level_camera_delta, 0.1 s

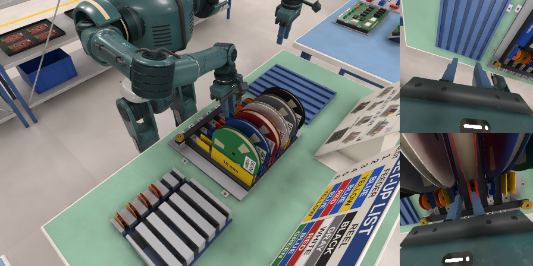R 106 648 659, 16 98 -14, -69 1 -73, 24. L 320 538 945, 1 100 0, -60 1 -80, 40. Base. Camera 757, 1 76 65, 100 -1 0

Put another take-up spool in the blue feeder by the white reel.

R462505458500500500500 L500500500
